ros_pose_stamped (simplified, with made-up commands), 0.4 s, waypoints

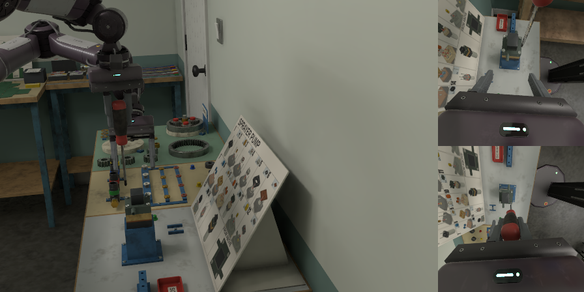R 436 76 328, 0 -1 -100, -98 -22 0, 29. L 453 159 188, 3 -57 -82, -100 -6 1, 78. Base. Camera 539 -1042 646, 10 94 -33, 99 -11 -3
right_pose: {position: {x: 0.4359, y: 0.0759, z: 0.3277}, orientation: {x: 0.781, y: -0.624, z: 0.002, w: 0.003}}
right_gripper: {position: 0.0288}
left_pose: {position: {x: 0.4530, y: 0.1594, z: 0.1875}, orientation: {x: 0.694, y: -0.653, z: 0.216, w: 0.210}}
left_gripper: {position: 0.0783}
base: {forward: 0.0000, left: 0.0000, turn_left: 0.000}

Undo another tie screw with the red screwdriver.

right_pose: {position: {x: 0.4363, y: 0.0758, z: 0.3139}, orientation: {x: 0.428, y: -0.904, z: 0.001, w: 0.004}}
right_gripper: {position: 0.0001}
left_pose: {position: {x: 0.4534, y: 0.1593, z: 0.1873}, orientation: {x: 0.694, y: -0.653, z: 0.216, w: 0.211}}
base: {forward: 0.0000, left: 0.0001, turn_left: 0.000}
